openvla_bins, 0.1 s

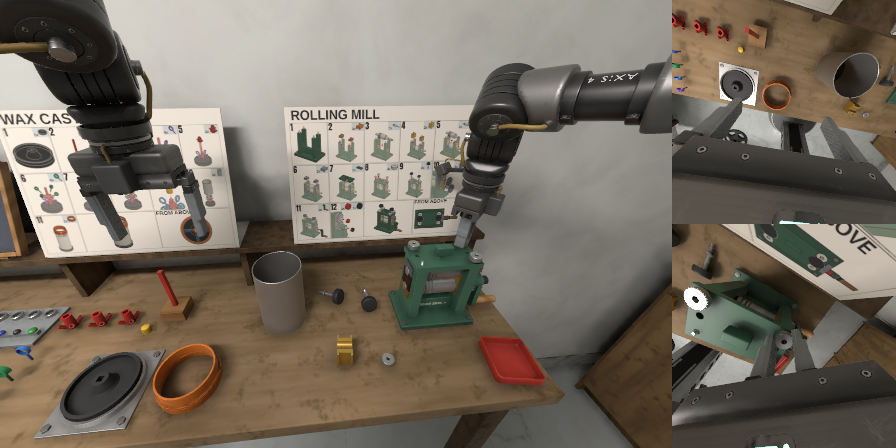R 277 32 545, 0 85 52, 68 -38 63, 22. L -268 8 381, 0 86 52, 100 -5 8, 110. Base. Camera 497, 0 -85 -52

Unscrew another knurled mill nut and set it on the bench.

128 128 128 128 89 105 28 128 128 128 128 128 128 255 128 128 128
